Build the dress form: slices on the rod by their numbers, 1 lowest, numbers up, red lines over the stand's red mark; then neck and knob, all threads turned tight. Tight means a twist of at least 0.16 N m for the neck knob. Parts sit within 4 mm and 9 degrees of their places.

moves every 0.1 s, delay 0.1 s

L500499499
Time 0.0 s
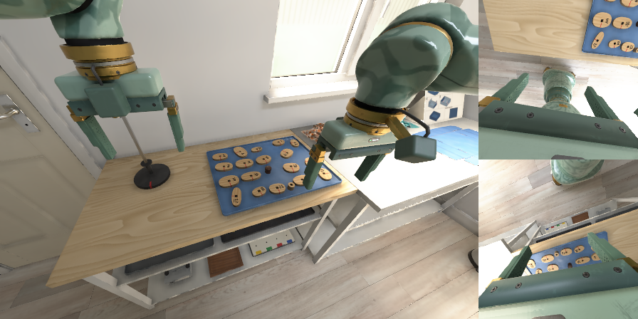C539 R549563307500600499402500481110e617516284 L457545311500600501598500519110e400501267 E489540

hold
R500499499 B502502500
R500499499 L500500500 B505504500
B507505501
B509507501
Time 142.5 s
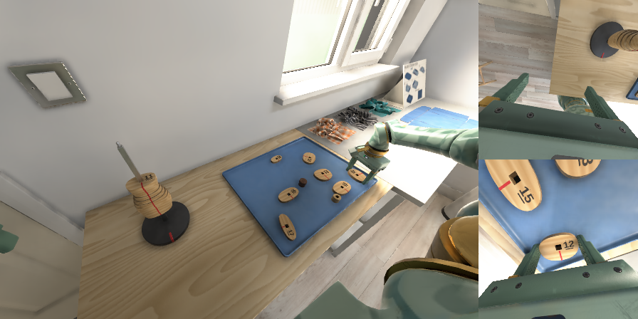C541 R624630367500600500467500594071e619546300 L408559266500600501588500547110e375516203 E472542

R497476499
R488463494500502500500
R477457488500504500500
R465455483500506500500
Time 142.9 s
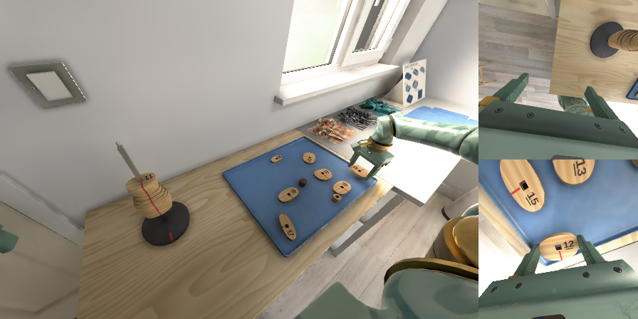C541 R622621366500600500468500595071e622543297 L408559266500600501588500547110e375516203 E472542

R456458480500508500500e510497482 Le500500501
R451462478499510500500
R448465478499511501500
R447469476499511501500
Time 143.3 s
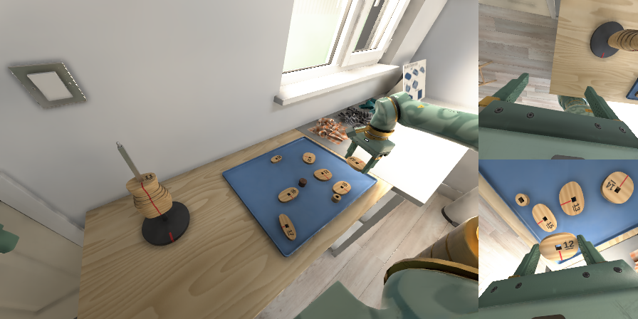C541 R605603358501600501478499598071e626541289 L408559266500600500588500547110e375516203 E472542

R445470476499512501500
R444471476499513501500
R443473476499514501500
R443474475499514501500
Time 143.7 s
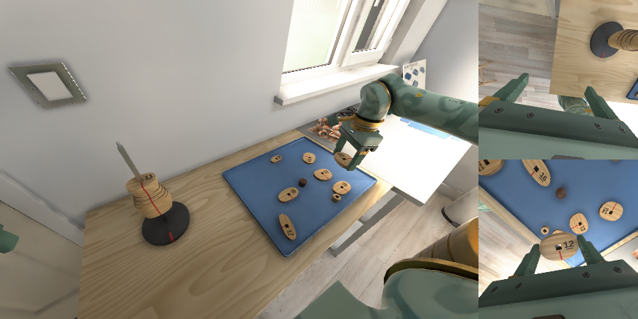C541 R583590348500600501495499600071e626540290 L408559266500600501588500547110e375516203 E472542

R443474475499515501500
R442475475499515501500
R442476475499515500500
R441477475499516500500e468493540
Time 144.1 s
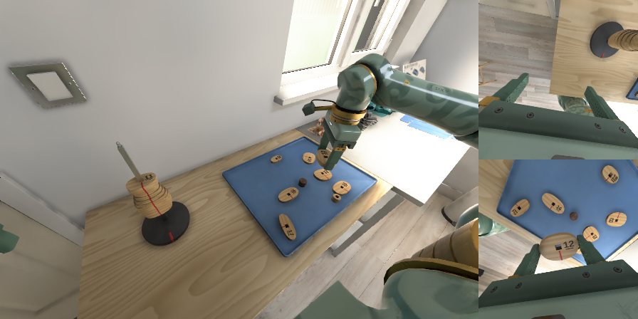C541 R560580338500600501517499599071e620540300 L408559266499600501588500547110e375516203 E472542

R441477474499516501500
R441477474499515501500
R441478474499515501500
R441478475499515501500
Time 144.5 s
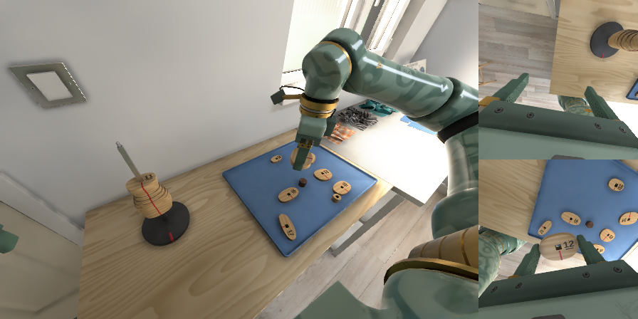C541 R536570328500600500538499592071e604536317 L408559266499600501588500547110e375516203 E472542

R441479476499515501500
R440480476499515500500
R439480476500515500500
R439480476500514501500
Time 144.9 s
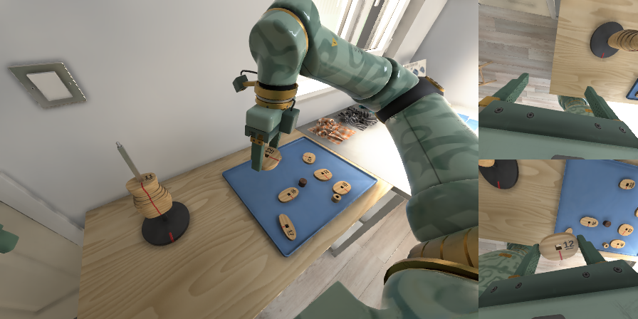C541 R512561318500600500557500582071e578532330 L408559266499600501588500547110e375516203 E472542

R440480476499513501500e433482503
R439481478499512501500e435479496
R439482479500512501500e435481490
R438483482500511501500e437484485
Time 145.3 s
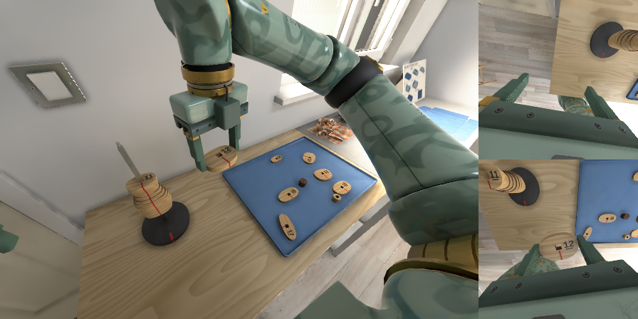C541 R487553309500600500572500569071e550524332 L408559266499600501588500547110e375516203 E472542

R438483484500510501500e441484480
R439485490500508501500e446485476
R442487495500507501500e450487473
R454491503
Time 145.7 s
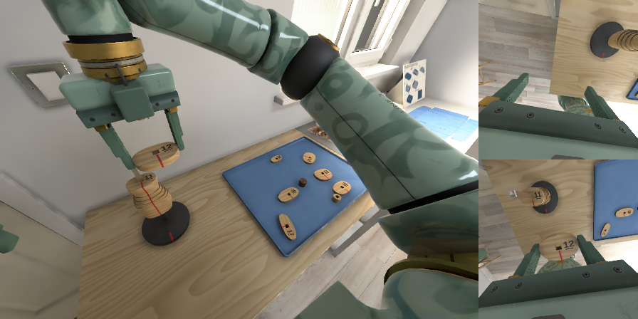C541 R461546303500600500581500558071e526517324 L408559266499600500588500547110e375516203 E472542

R468495508500502501500
R481498509
R489500507
R495500504
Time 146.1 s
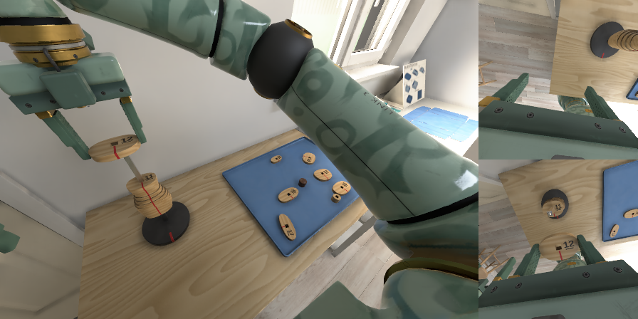C541 R447544306500600500584500555071e514513316 L408559266500600500588500547110e375516203 E472542

hold
hold
hold
hold
R495499507
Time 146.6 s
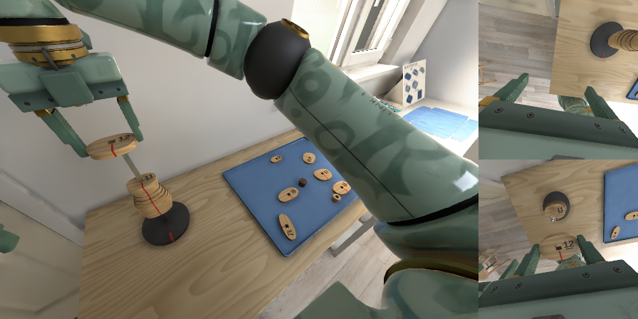C541 R445544307500600500584500555071e513513315 L408559266500600501588500547110e375516203 E472542

R489500516
R486502521
R486504520
R490509513
